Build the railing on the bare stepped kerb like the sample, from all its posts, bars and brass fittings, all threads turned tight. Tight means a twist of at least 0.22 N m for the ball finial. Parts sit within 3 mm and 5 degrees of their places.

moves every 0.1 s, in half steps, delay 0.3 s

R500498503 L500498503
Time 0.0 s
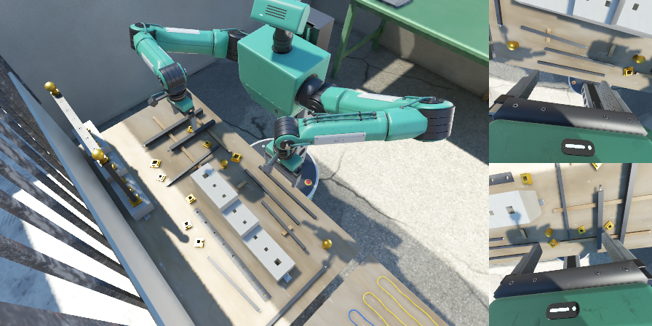C556 R435710436500600501431499573110e391671515 L524709372501600500432500573110e617644374

hold
L500498497497502503500
L497498489495502506500
L495498479491504510500e509504502
L492498471488508513500e514506505
L488498462484510518500e520512505
L487494452481512521500e523516505
L485492445476516524500e529522504
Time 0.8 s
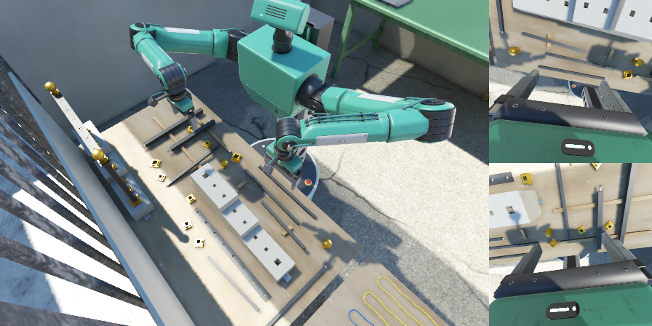C556 R435709436500600501431499573110e391671515 L523709368495600495434500575110e619646375

L485488440471518525500e531528504
L483482436467522527500e533532506
L480476433462524527500e533536506
L479470432456528527500e533540506
L476464435452530526500e533546503
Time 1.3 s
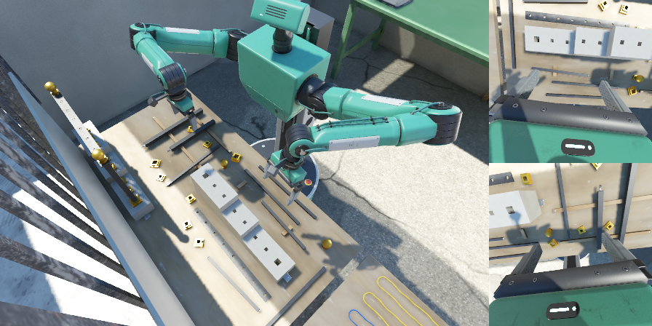C556 R435709436500600501431499573110e391671515 L519707353472593477445504584110e628654376

L475458439445534525500e530552500
L474454446439536523500e528556499
L473448459434538521500e521556498
L468444473429540519500
L464444489423540516500
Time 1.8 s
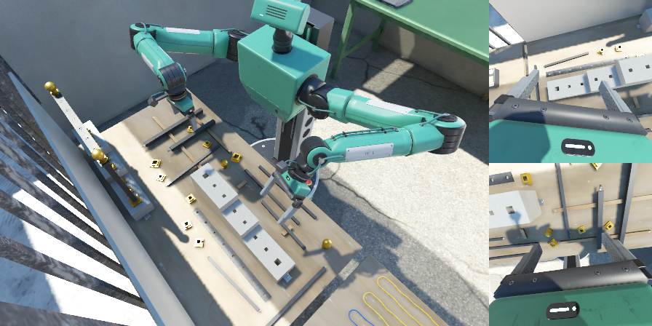C556 R435709436500600501431499573110e391671515 L512698334440566454468533589110e637668377

L459446506418540512500e506570484
L456446527414542511500e495574479
L453450549410544510500e489572476
L451458569407544510500e482566473
L447470590404544510500
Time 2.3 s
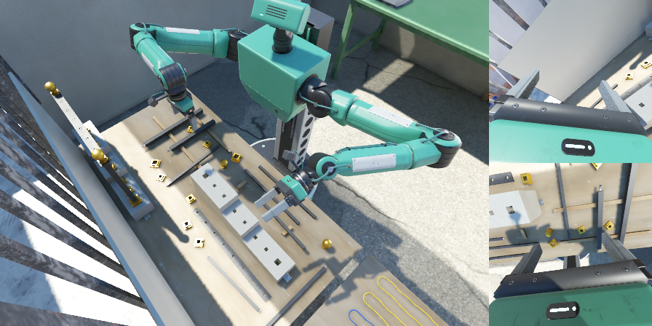C556 R435709436500600501431499573110e391671515 L503685329416524451488579561110e640681375

L448482613399544510500
L452496627399546510500
L458512638397548512500e454536464
L464530654392550512500e445530463
L473548651394550515500e445524463
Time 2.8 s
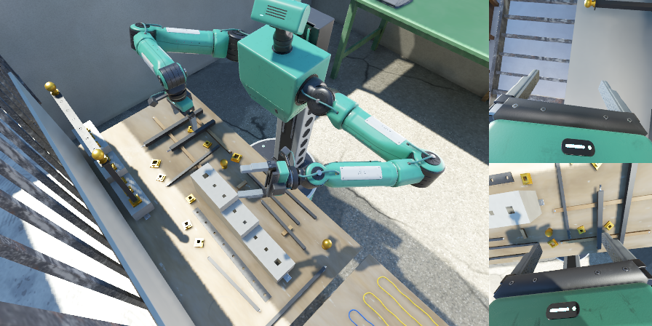C556 R435709436500600501431499573110e391671515 L488676353401484495486595470110e632701367

L484566642397552515500e439514463
L496582632400556514500e438506465
L505596616400558514500e433500466
L513604596403558514500e435490468
L520610573408558511500e438482470
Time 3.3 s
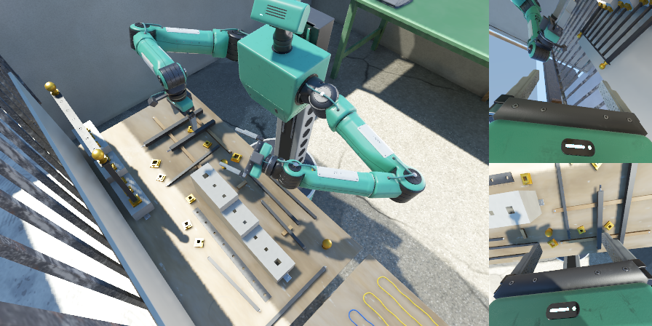C556 R435710436500600501431499573110e391671515 L480689392416496554447528420110e616706357

L525608547413558510500e439478474
L528604523415558507500e442470477
L530598503421556504500e444466481
L530588484426554500500e448468485
L528574469432550497500e454464488
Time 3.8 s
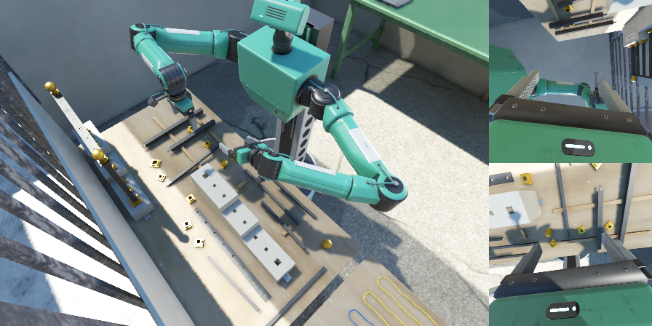C556 R435709436500600501431499573110e391671515 L484715412448543574415466460110e603702351

L525560458437546494500e454460491
L522546449442542493500e457462493
L519534447447538492500e463464496
L517524448454532491500e470466497
L516516453460526490500e474472498
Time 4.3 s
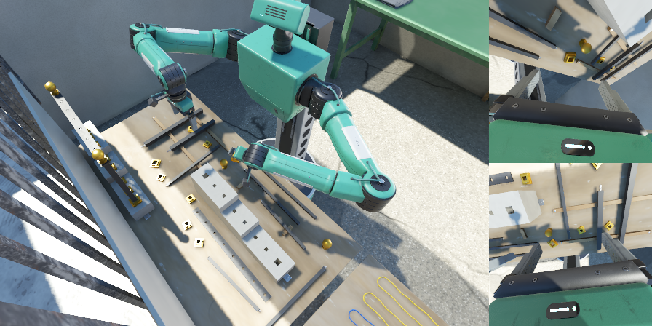C556 R435710436500600501431499573110e391671515 L493740404483588543415465538110e588691347

L511508458467522492500e476476500
L508504464471518493500e482478499
L507500474478514494500
L505498483486510495500
L502498491
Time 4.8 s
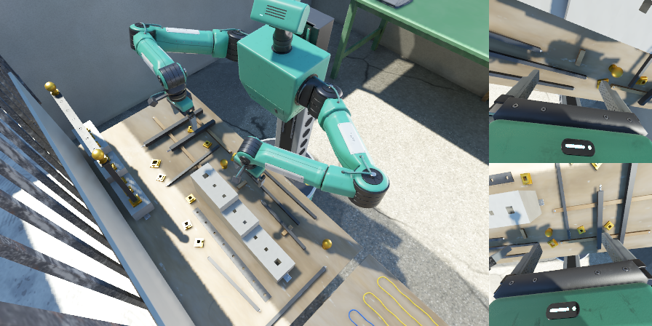C556 R435710437500600501431499573110e391671515 L496745392496599512427489567110e583684347

L501498499497500500500
hold
hold
hold
hold
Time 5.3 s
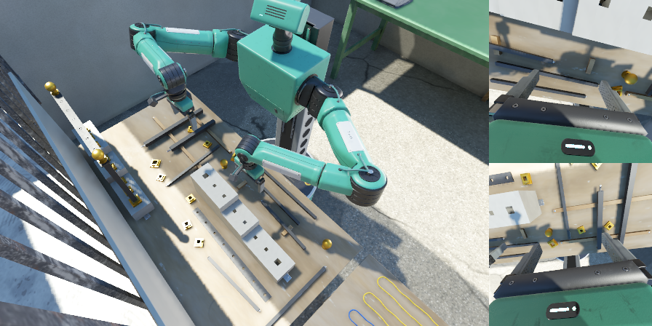C556 R435709436500600501431499573110e391671515 L497745387500600500432500573110e581682347

L502498504
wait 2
R500498506500500500460
R488500522500506500460
R476502541500512500460
R463518564500522500469
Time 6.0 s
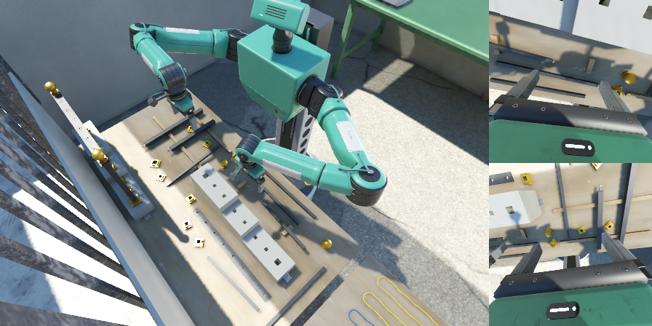C556 R435709437500600501431499573108e391671515 L497745387500600500432500573110e581682347

R455536578500530500500
R449550586500536500500e485536603
R447556587500540500500e492534609
R446558589500544500500e501536609
R449560589500544500500e508538607
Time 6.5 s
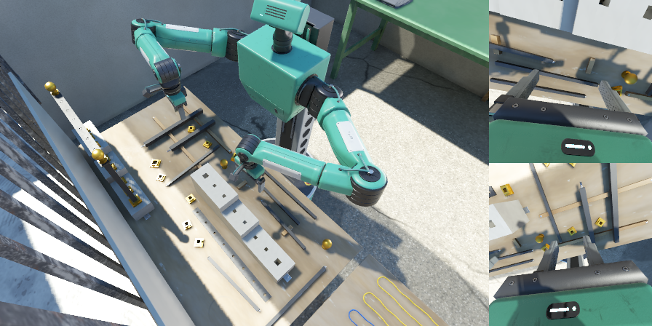C556 R426715451500600501447499585045e388675530 L497745387500600500432500573110e581682347

R450562584500542500500
R453560579500540500500 L501498501
R459556568501532501500
R467550557501524501500
R478544539500518500500
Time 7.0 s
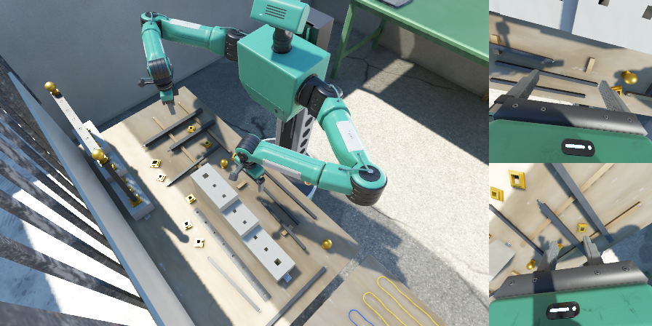C556 R411734477500600500488500599045e390687566 L497745387500600500432500573110e581682347

R488534525500510500500
R495518512
R499504504501502501500
hold
R503496500500500500500
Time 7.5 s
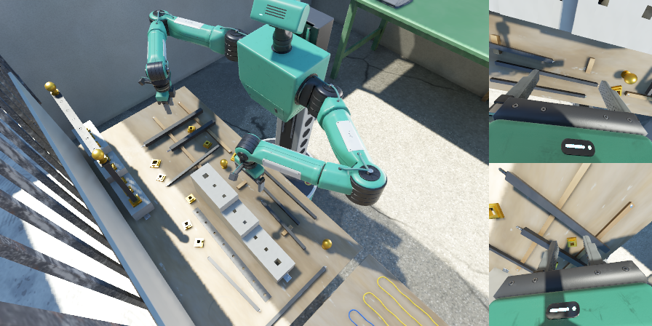C556 R405745486500600500503500600045e394693578 L497745387500600500432500573110e581682347

B500501500
B499508499
B498522497
B498537494
B497549492
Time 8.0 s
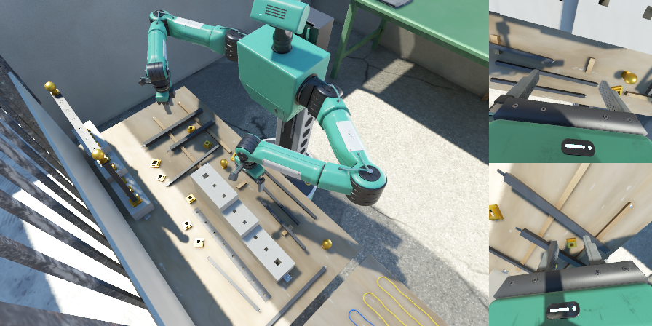C556 R405745486500600501503499600045e394693578 L497745387500600500432500573110e581682347

B496554492
B496554492
B497548493
B498538494
B499524496
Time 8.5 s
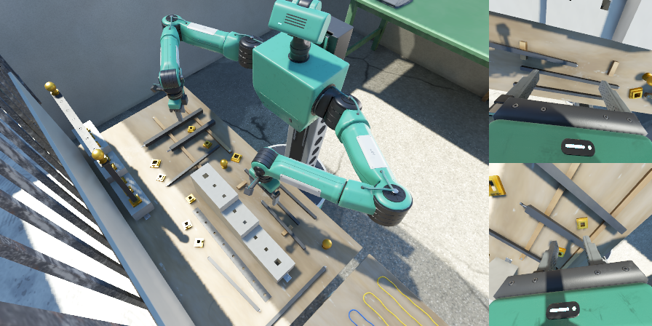C556 R424744471500600501506499600045e415693563 L514746369500600500434499575110e596682328

hold
R496502507
hold
hold
hold
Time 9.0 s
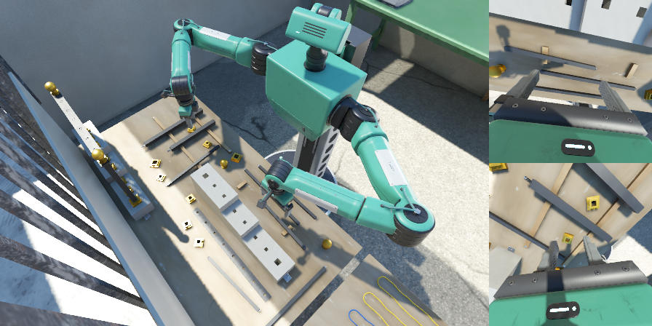C556 R432744465500600501507499600045e425693557 L520746362500600501435499576110e602682319

hold
hold
hold
hold
hold
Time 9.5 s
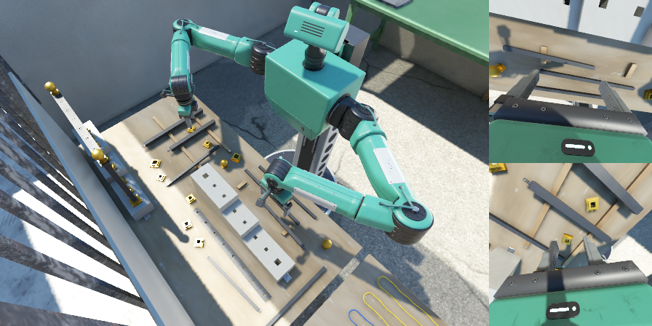C556 R432745465500600501507499600045e424693557 L520745362500600500435500576110e602682319

R495502517
R486514536
R480542552
R476568562
R477578558
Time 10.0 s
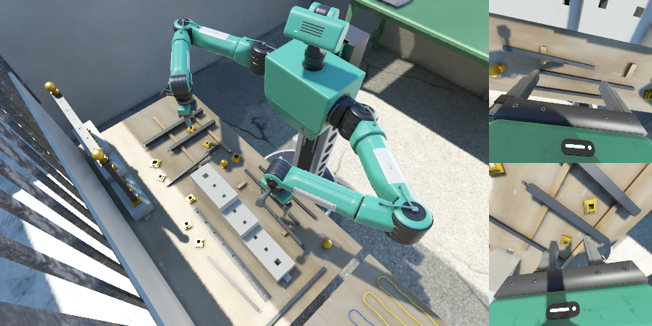C556 R430746469500600501507499600045e426694561 L520745362500600500435500576110e602682319

R481574548
R487560532
R494546519
R500524508
hold
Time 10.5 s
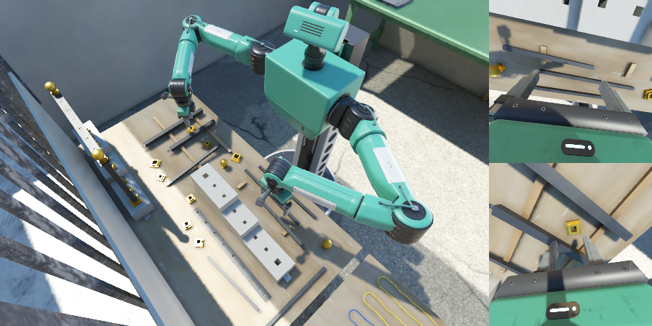C556 R424764482501600501507499600045e433698572 L520745363500600500435500576110e602682319

hold
hold
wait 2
R504496498
hold
hold
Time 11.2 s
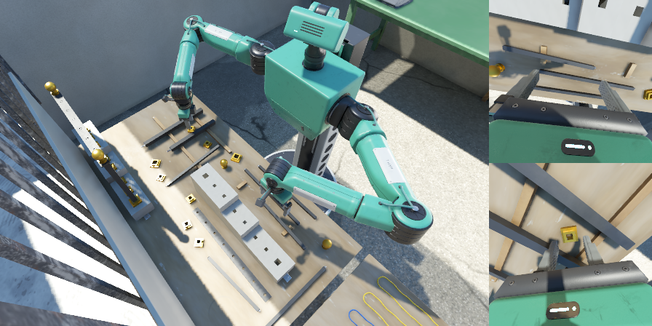C556 R424769484501600501507499600045e435699574 L520745363500600500435500576110e602682319

hold
R503520500499504501500
R503540500499506501500
R501544501
R500538500
R500522500
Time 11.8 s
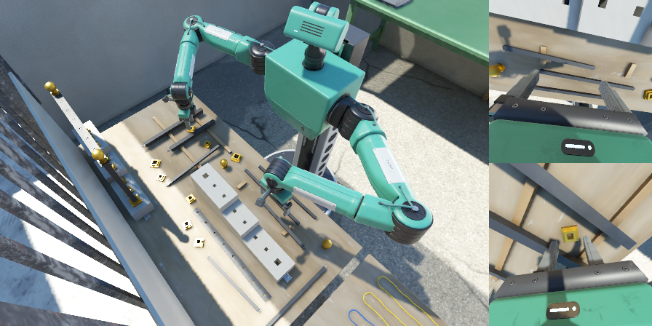C556 R424772483500600500509500600045e434700573 L520745363500600500435500576110e602682319

R501504501501500501460
R503498500501500501460
R503498500500500500460
R501498501500500500490
R501494501500500500490
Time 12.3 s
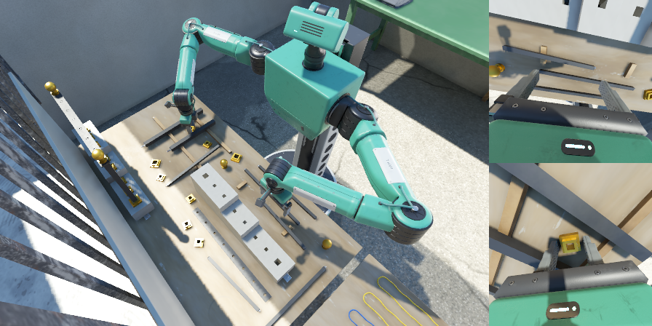C556 R424778483500600501510500599044e433701572 L520745363500600500435500576110e602682319

R501472501500500500490
R504446498
R518428486e494484495
R531422469e482482478
R541424443500500500500e465486452
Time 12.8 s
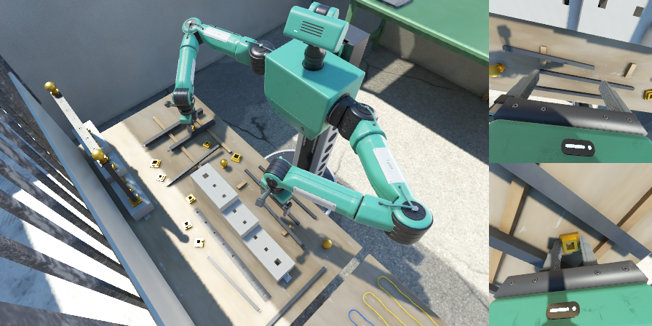C556 R424775483500600501510499599033e434700573 L520745363500600500435500576110e602682319

R549428420e451486423
R550436407e445480403
R548444400500502500500e447476386
R546452396500508500500e452474378
R543458393497516500500
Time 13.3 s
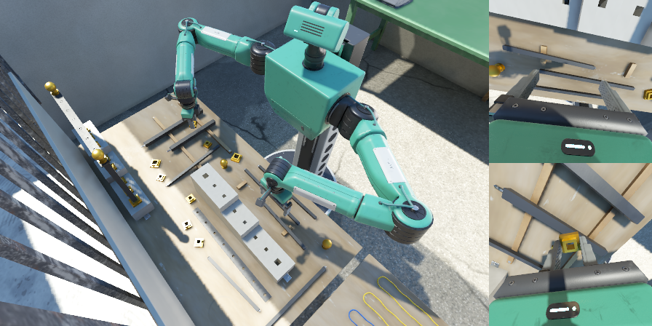C556 R432757471500600501510499599033e427697563 L520745363500600500435500576110e602682319

R543460390497524500500
R543464390500530500500
R540468388500536500500
R539470389497538500500e503472372
R537470388497540500500
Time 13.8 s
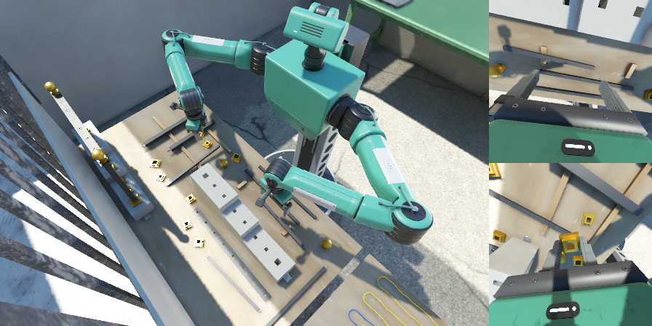C556 R445743439499600501525499597033e414689522 L520745363500600500435500576110e602682319

R537472388499540501500
R537476388499538501500
R536480389497536500500
R531486404497530500500
R526492421497524500500
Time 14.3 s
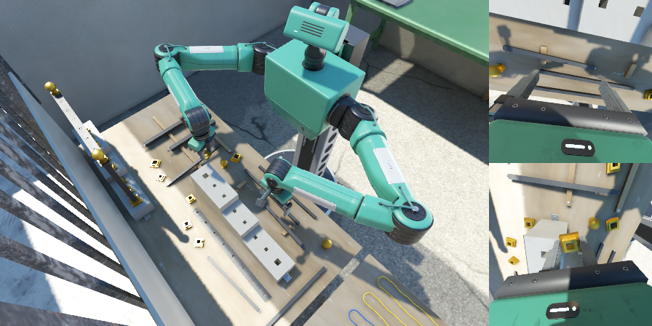C556 R454736411499600501555499584033e416683494 L520745363500600500435500576110e602682319

R519502441497516500500
R511510461499510501500
R505508483e510500480
Re504498493
hold
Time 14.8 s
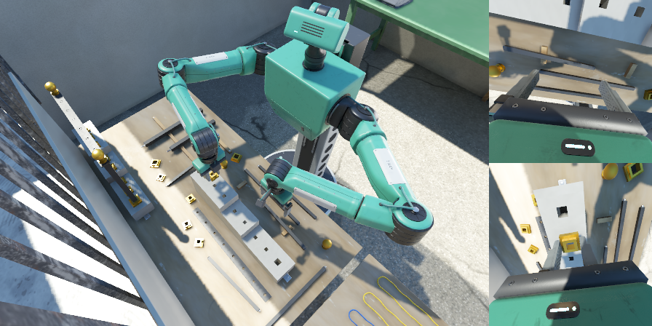C556 R463734385499600501575500566033e426682468 L520745362500600500435500576110e602682319

hold
hold
hold
R499498504
R497498506
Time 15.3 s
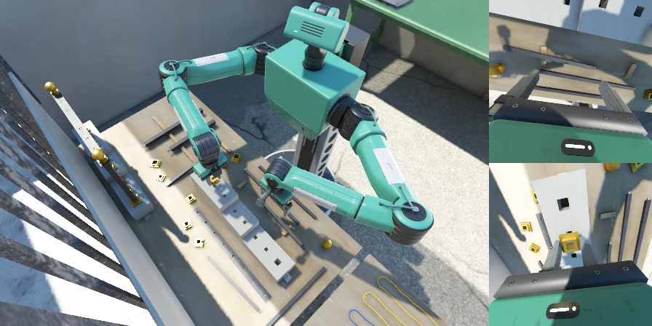C556 R463735383499600500576501565033e426681467 L520745362500600500435500576110e602682319

hold
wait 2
R499516501
R499532501499500499500
R499530501
R500522503
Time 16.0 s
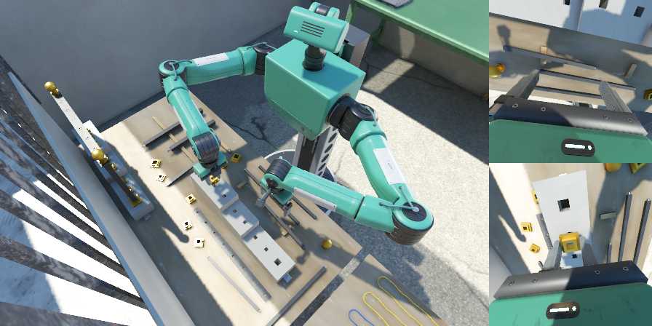C556 R462735383499600500576501565033e426682468 L520745362500600500435500576110e602682319

R502516504
R500512503500500500500
R500506503
R500502503500500500511
hold
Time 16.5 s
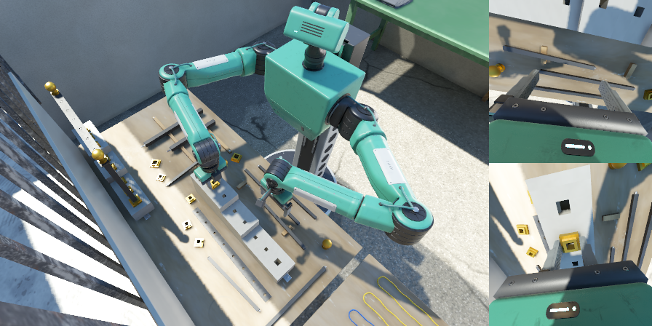C556 R462743383500600500576500565033e425686468 L520745362500600500435500576110e602682319

hold
hold
R500494503
R500474503
R499454504
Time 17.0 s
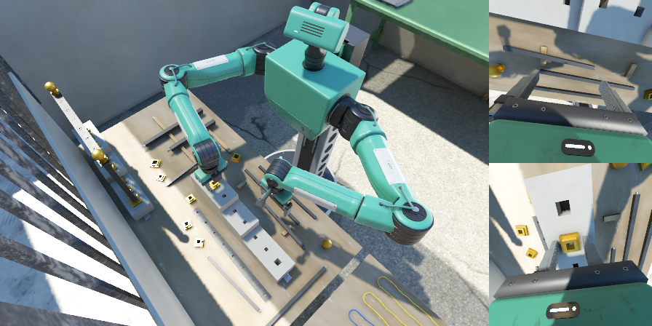C556 R462744383500600500576500565044e425686468 L520745362500600500435500576110e602682319

R484460515
R463478529 L499494501500500500460
R437496542 L486478501500502500460
R418508555500498500516 L470460500500504500460
R402518565500488500500 L446458494500504500462
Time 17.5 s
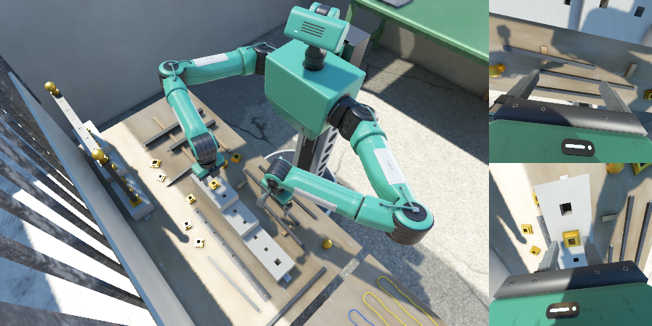C556 R458736386500600500576500565044e424683472 L520745362500600500435500576110e602682319

R398524567500476500500e474518579 L426468489499506499500
R398528567500464500500e478518580 L404480483499508499500
R398530567500454500500e482520579 L390488481499510501500
R398530567501450501500 L386496480499510501500
R401532567501450501500 L386500480499512501500e400500520
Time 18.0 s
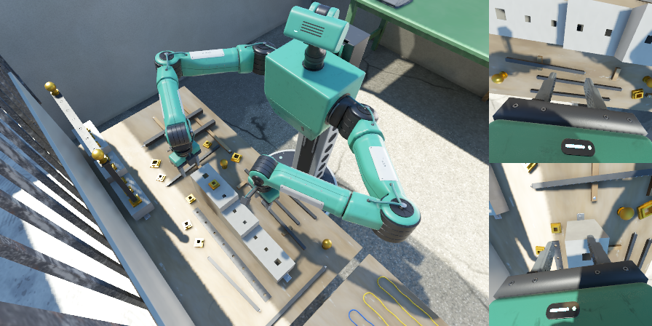C556 R433741402500600500563500577060e416687493 L503737359501600500439500579051e587677320

R402534565501452501500 L387508481499512501500e401504526
R402538565500456500500 L387516484499510501500e398510531
R406542561500468500500 L389526488499510501500
R412548558501478501500 L393534492499510501500
R429552549 L402544497
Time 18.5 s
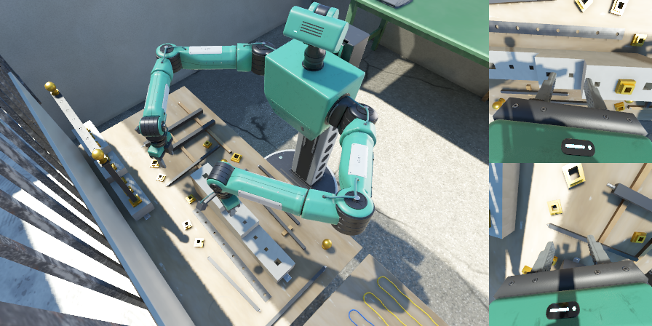C556 R408750418500600500527500596060e414691509 L474738354501600500446500584051e565677325

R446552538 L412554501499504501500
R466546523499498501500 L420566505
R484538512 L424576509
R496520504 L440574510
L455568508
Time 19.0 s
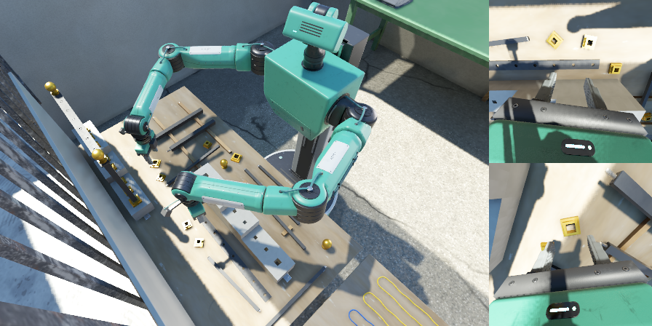C556 R387764432501600500513500599060e414698519 L446749353501600500452501588051e540684336

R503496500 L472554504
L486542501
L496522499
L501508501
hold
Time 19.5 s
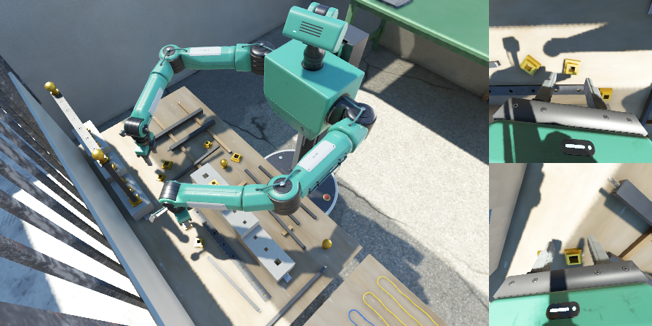C556 R386769433500600500512500599060e414701520 L432768355501600499452501588051e524698348

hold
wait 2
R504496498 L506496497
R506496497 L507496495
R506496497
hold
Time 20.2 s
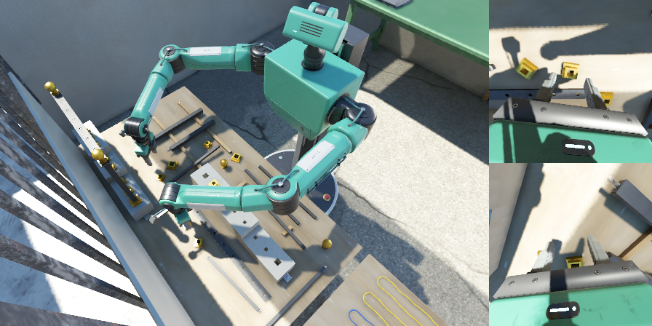C556 R386769433500600500512500599060e414701520 L432770355500600499452501588051e524698348

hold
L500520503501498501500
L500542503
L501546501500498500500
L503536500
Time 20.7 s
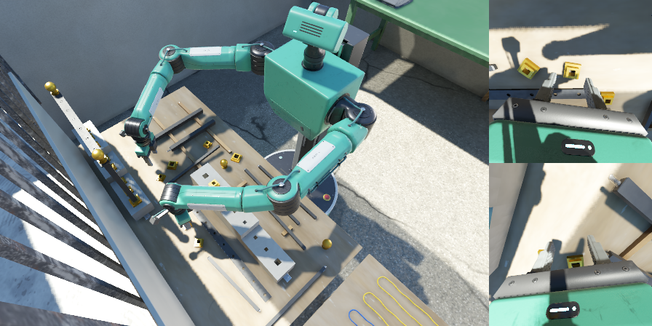C556 R386768432500600500512500599060e414701520 L432770355500600499452501588051e524699348

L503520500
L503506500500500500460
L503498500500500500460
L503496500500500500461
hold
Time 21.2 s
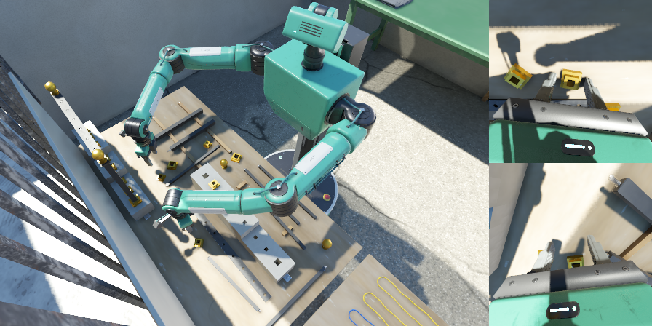C556 R386768432500600500512500599060e414701520 L432779355500600500451500587051e523704349

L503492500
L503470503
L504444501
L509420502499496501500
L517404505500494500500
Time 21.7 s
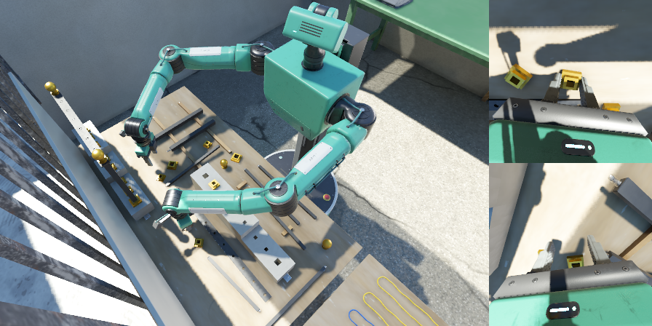C556 R386768432500600500512500599060e414701520 L432777355500600500451500587033e523703349

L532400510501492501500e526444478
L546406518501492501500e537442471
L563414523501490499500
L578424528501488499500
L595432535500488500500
